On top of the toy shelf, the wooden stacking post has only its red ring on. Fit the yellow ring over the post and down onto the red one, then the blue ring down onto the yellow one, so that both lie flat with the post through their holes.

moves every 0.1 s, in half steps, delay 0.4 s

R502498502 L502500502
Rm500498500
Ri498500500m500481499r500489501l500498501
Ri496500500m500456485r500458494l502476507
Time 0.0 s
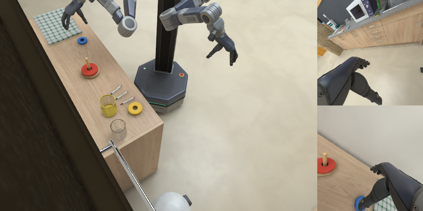C557 R388717521498599489418492443096t515488623i521606624m504606625r487607622l472604602e463707511 L582697445492600495404494526096t515512623i521394624m504394625r487393622l472396602e522688506

Ri495500500m502446462r502437467l506446496
Rm502461457r503451448l507440468 L502498502
Ri498500500m502484470l505463455
Rl501490466
Rm500499494
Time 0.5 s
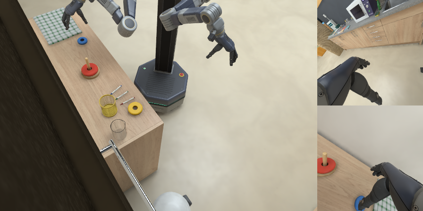C557 R388717521498599489418492443085t515488623i518605624m504570616r487575619l473587608e463707511 L582697445492600496404494526096t515512623i521394624m504394625r487393622l472396602e522688506

Rt500501500i500499500m500500496r500501495l500501494
R509498494t500503501i500497501m500500497
R522496482498498500500t500513503i500488503m500500497r500500496l501500497
R541496463498498498500t500501500i500499500m500500499r500500499l500501499
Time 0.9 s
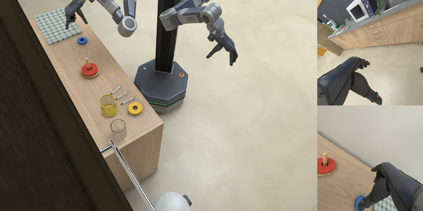C557 R388717521498599489418492443072t515488623i515605624m506544578r490539571l479538566e463707511 L582697445492600496404494526096t515512623i521394624m504394625r487393622l472396602e522688506

R561496444499496496500i500503499
R574496432497494495500m500500501
R577498427497494495500e588512520
R577502427497494495500t500499500e583510526
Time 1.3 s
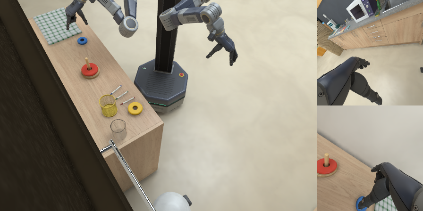C557 R390716519499599489418492443065t515492624i515600625m506544574r490540566l479538560e466707511 L582697445492600496404494526096t515512623i521394624m504394625r487393622l472396602e522688506

R577504425495492495500e576508528
R575506426495492493500e564510528
R575506426495492493500e555510531
R573510426495490493500e549510530
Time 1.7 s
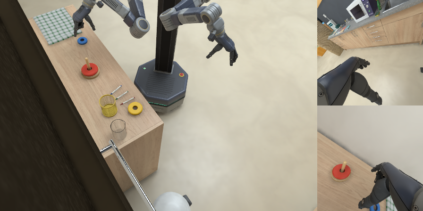C557 R405716505502599487420494440068t515490623i515603624m506544574r490540566l478539559e483710514 L582697445492600496404494526096t515512623i521394624m504394625r487393622l472396602e522688506

R573512426495490493500e544508528
R573514426495492493500e538506527
R573516424495492493500
R571518424495490493500
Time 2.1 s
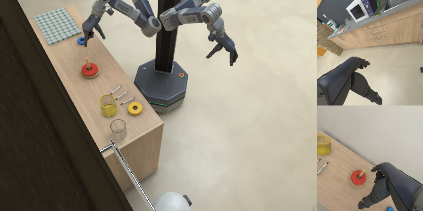C557 R423718486508598484424496435069t515490624i515603624m506544574r490540566l478539559e500713522 L582697445492600496404494526096t515512623i521394624m504394625r487393622l472396602e522688506

R569520425495490493500
R569522425495492493500
R567524423495492493500e513496508
R565526423493490493500e509494504
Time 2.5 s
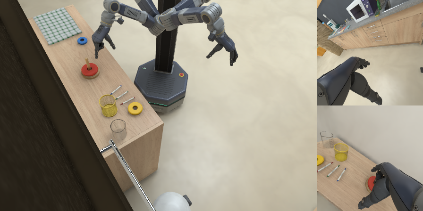C557 R438721471514597482428497431069t515490624i515603624m506544574r490540566l478539559e506714526 L582697445492600496404494526096t515512623i521394624m504394625r487393622l472396602e522688506

R563528422493492493500
R561530422495492493500
R557532421495492495500
R549536420495494495500
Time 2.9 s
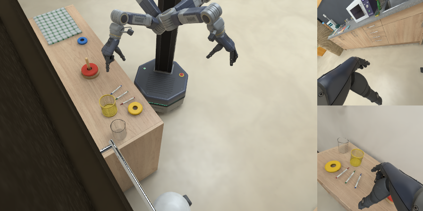C557 R455726452521596481434499425069t515490624i515603624m506544574r490540566l478539559e510714529 L582697445492600496404494526096t515512623i521394624m504394625r487393622l472396602e522688506

R544540417495494495500
R531542420495496495500
R517542430496496497500e463484467
R502534445
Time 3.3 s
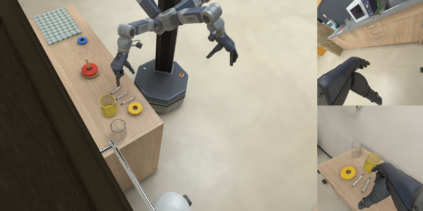C557 R468734434526594479438500421069t515490624i515603624m506544574r490540566l478539559e508713527 L582697445492600496404493526096t515512623i521394624m504394625r487393622l472396602e522688506

R490524466
R486512485
R492502497
hold
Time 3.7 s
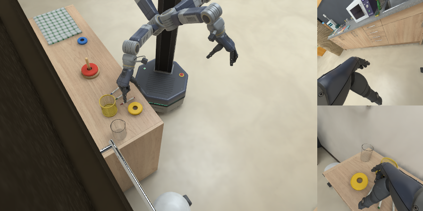C557 R475743417530593479441500419069t515490624i515603624m506544574r490540566l478539559e502710521 L582697445492600496404493526096t515512623i521394624m504394625r487393622l472396602e522688506

hold
hold
hold
R497498504
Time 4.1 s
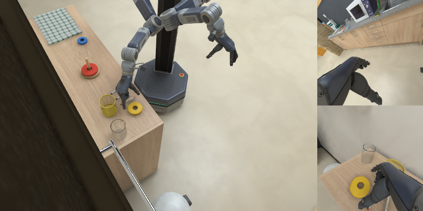C557 R474746414530593478441500419069t515490624i515603624m506544574r490540566l478539559e499710520 L582697445492600496404493526096t515512623i521394624m504394625r487393622l472396602e522688506

hold
R499498504
hold
hold
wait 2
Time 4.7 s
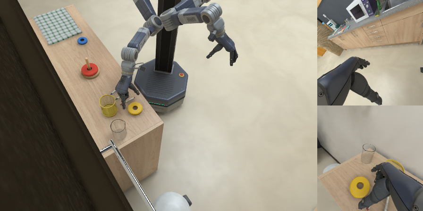C557 R473746414530593478441500419069t515490624i515603624m506544574r490540566l478539559e499710520 L582697445492600496404493526096t515512623i521394624m504394625r487393622l472396602e522688506

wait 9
R505510497
R512524492
R516536489500500498500
R519542487
R514538490
R509530496498500500500t500504501i500496501
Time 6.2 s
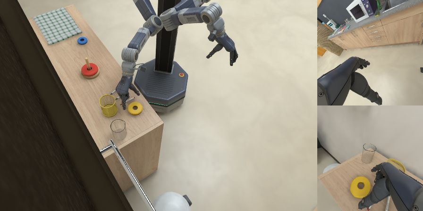C557 R474747413530593478441500419069t515490624i515603624m506544574r490540566l478539559e499710520 L582697445492600496404493526096t515512623i521394624m504394625r487393622l472396602e522688506

R504520499t500508502i500491502m500500499r500500499
R502514502t500503501i500497501m501500500r499500500
Rt500501500m500500501r500500501
Rm500500501r500500501
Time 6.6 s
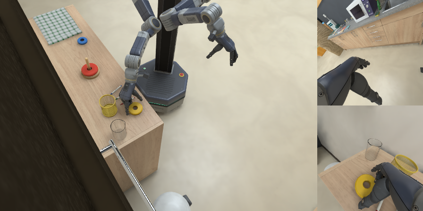C557 R478757410531593478441500419067t515491624i515602625m506544574r490540566l478539559e496713520 L582697445492600496404493526096t515512623i521394624m504394625r487393622l472396602e522688506

Rt500502500i500496500
Rt500503500
Rt500504500i500496500
Ri500497500
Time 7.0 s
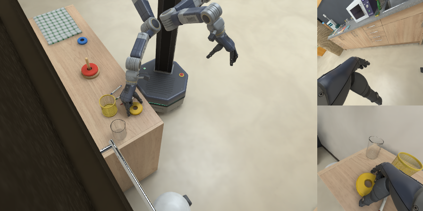C557 R478759410531593478441500419062t515495625i515599626m506544575r490540566l478539559e496713520 L582697445492600496404493526096t515512623i521394624m504394625r487393622l472396602e522688506

Rt500503500i500497500
Rt500503500i500497500
Rt500501500i499500500
Rt500506501i500494501m500500499r500500499
Rt500515501i501485501m500500497r500500497l501500498
Rt500522500i501478500
Rm500500497r500500497l501500497
Rm500500497r500500497
Rm500500497r500500497l501500498
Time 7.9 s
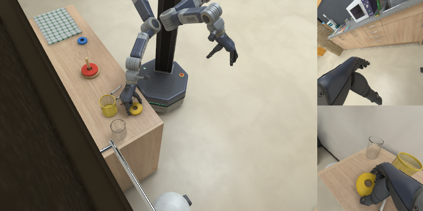C557 R478759410531593478441500419052t515501625i515591626m506544574r490540566l478539559e496713520 L582697445492600496404493526096t515512623i521394624m504394625r487393622l472396602e522688506

Rm500500497r500500497l500500498
Rm500500497r500500497l500500498
hold
R501486506m500500497r500501497l500501498
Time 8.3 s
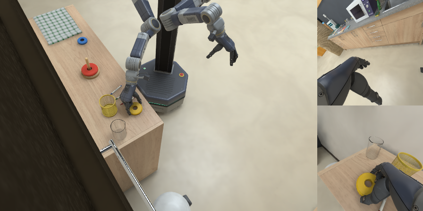C557 R478759410531593478441500419050t515502625i515590626m506544570r490540562l479540556e496713520 L582697445492600496404493526096t515512623i521394624m504394625r487393622l472396602e522688506

R504468511
R502444521m500500497l500501498
R496426534500502500500e533484508
R478418551500508500500m500501498r499501499l500501499e538484513
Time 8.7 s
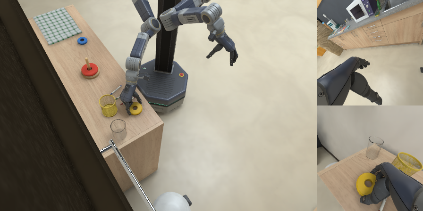C557 R478759410531593478441500419050t515502625i515590626m506544567r490540559l479540554e496713520 L582697445492600496404493526096t515512623i521394624m504394625r487393622l472396602e522688506

R462420562500512500500
R448428570500514500500
R437440574502516500500r500502500
R429452574502518500500
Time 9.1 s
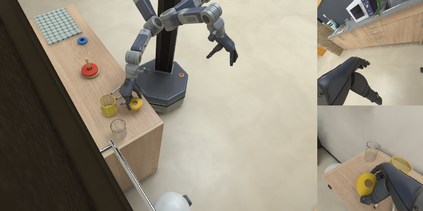C557 R477746415530592477440500420050t515502625i515590626m506544563r490541557l478541551e503711523 L582697445492600496404493526096t515512623i521394624m504394625r487393622l472396602e522688506

R423458573502520500500e506496501
R419466574502520500500e500496498
R417472574502522500500e493498495
R413480573500522500500e486498489
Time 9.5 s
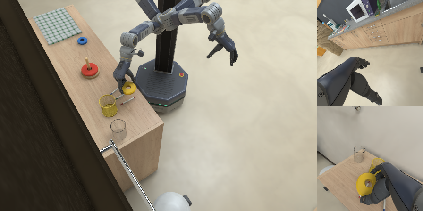C557 R467733428528592474432500426050t515502625i515590626m506545562r490542556l478542551e507711525 L582697445492600496404493526096t515512623i521394624m504394625r487393622l472396602e522688506

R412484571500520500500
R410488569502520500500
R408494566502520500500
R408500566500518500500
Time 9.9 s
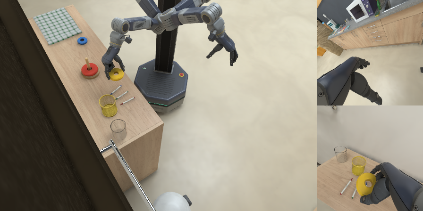C557 R448725445523593470421500439050t515502625i515590626m506545562r490543556l478542551e507711525 L582697445492600496404493526096t515512623i521394624m504394625r487393622l472396602e522688506

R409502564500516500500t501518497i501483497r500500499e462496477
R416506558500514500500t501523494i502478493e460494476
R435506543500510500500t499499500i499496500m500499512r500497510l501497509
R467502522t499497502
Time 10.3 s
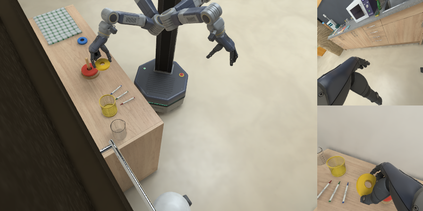C557 R428723459518593467412500452029t515516625i516575626m506545562r490543556l478542551e501712522 L582697445492600496404493526096t515512623i521394624m504394625r487393622l472396602e522688506

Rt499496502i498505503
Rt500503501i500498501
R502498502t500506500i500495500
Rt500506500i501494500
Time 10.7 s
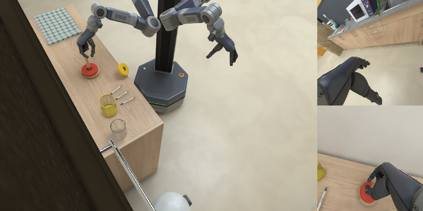C557 R412724470516593465409500460007t515530623i516561624m506543569r490540562l479539556e494711518 L582697445492600496404494526096t515512623i521394624m504394625r487393622l472396602e522688506

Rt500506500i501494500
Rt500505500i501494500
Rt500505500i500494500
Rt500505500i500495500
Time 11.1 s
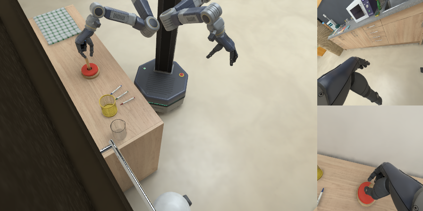C557 R412724470515593466409500459006t515531625i515560626m506544574r490540566l479539560e494711518 L582697445492600496404493526096t515512623i521394624m504394625r487393622l472396602e522688506

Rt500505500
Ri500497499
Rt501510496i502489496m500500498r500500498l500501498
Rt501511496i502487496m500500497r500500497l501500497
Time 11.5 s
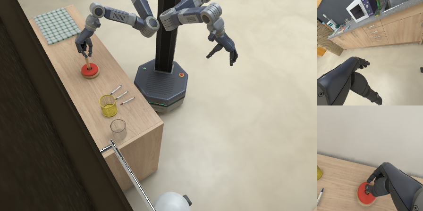C557 R412724470515593466409500460000t515537625i516554626m506544574r490540566l479539560e494711518 L582697445492600496404494526096t515512623i521394624m504394625r487393622l472396602e522688506

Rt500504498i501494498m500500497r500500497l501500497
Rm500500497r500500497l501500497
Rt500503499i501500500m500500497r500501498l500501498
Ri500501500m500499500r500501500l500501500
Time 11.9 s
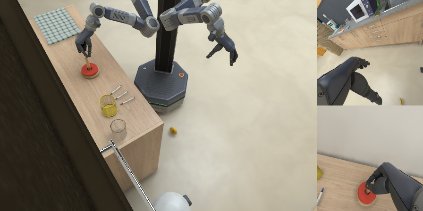C557 R412724470515593466409500460000t515541624i517551625m506544573r490540565l479539559e494711518 L582697445492600496404494526096t515512623i521394624m504394625r487393622l472396602e522688506

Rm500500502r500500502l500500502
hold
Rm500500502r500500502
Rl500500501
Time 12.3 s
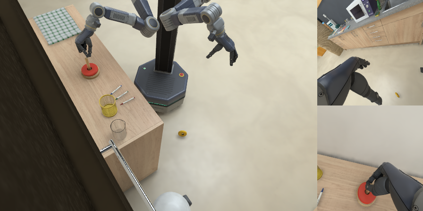C557 R412724470515593466409500460000t514538625i517549625m506544570r490540562l479539556e494711518 L582697445492600496404494526096t515512623i521394624m504394625r487393622l472396602e522688506

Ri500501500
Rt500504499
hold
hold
